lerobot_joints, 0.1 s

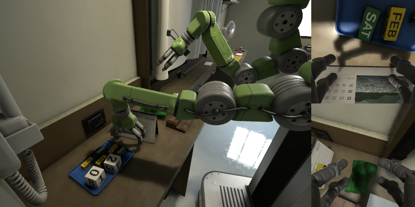R joints -1 -32 82 93 135 125 -134, 528 -192 284, 67 0 -74, 0 -100 0, 50, tips 19 -33 146, 18 33 146, -18 33 146, -18 -33 147. L joints -6 27 41 27 153 116 -38, 626 88 38, -2 -20 -98, 99 -11 0, 93, tips 18 54 147, 18 -55 147, -18 -55 147, -18 55 147. Torso joints 638. Camera 413 555 505, 17 -84 -51, -98 -20 0
{"right_j1.pos": -1.1, "right_j2.pos": -31.8, "right_j3.pos": 81.9, "right_j4.pos": 92.5, "right_j5.pos": 135.2, "right_j6.pos": 125.2, "right_j7.pos": -133.6, "right_grip.pos": 40, "right_thumb_x.pos": 18.5, "right_thumb_y.pos": -33.2, "right_thumb_z.pos": 146.5, "right_index_x.pos": 18.4, "right_index_y.pos": 33.2, "right_index_z.pos": 146.5, "right_middle_x.pos": -18.4, "right_middle_y.pos": 33.3, "right_middle_z.pos": 146.5, "right_ring_x.pos": -18.4, "right_ring_y.pos": -33.3, "right_ring_z.pos": 147.0, "left_j1.pos": -6.0, "left_j2.pos": 26.9, "left_j3.pos": 40.9, "left_j4.pos": 27.2, "left_j5.pos": 153.1, "left_j6.pos": 116.3, "left_j7.pos": -37.8, "left_grip.pos": 73, "left_thumb_x.pos": 18.4, "left_thumb_y.pos": 53.5, "left_thumb_z.pos": 146.6, "left_index_x.pos": 18.4, "left_index_y.pos": -55.0, "left_index_z.pos": 146.9, "left_middle_x.pos": -18.4, "left_middle_y.pos": -55.2, "left_middle_z.pos": 146.8, "left_ring_x.pos": -18.4, "left_ring_y.pos": 55.1, "left_ring_z.pos": 146.8, "t1.pos": 638.4}

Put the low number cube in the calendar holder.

{"right_j1.pos": -1.1, "right_j2.pos": -31.8, "right_j3.pos": 81.9, "right_j4.pos": 92.5, "right_j5.pos": 135.2, "right_j6.pos": 125.2, "right_j7.pos": -133.6, "right_grip.pos": 40, "right_thumb_x.pos": 18.5, "right_thumb_y.pos": -34.0, "right_thumb_z.pos": 146.6, "right_index_x.pos": 18.4, "right_index_y.pos": 33.1, "right_index_z.pos": 146.5, "right_middle_x.pos": -18.4, "right_middle_y.pos": 33.3, "right_middle_z.pos": 146.1, "right_ring_x.pos": -18.4, "right_ring_y.pos": -33.2, "right_ring_z.pos": 147.0, "left_j1.pos": -5.6, "left_j2.pos": 26.7, "left_j3.pos": 41.9, "left_j4.pos": 27.1, "left_j5.pos": 152.4, "left_j6.pos": 117.5, "left_j7.pos": -38.8, "left_grip.pos": 56, "left_thumb_x.pos": 18.4, "left_thumb_y.pos": 40.5, "left_thumb_z.pos": 146.6, "left_index_x.pos": 18.4, "left_index_y.pos": -44.0, "left_index_z.pos": 146.9, "left_middle_x.pos": -18.4, "left_middle_y.pos": -44.1, "left_middle_z.pos": 146.8, "left_ring_x.pos": -18.4, "left_ring_y.pos": 44.1, "left_ring_z.pos": 146.9, "t1.pos": 638.4}
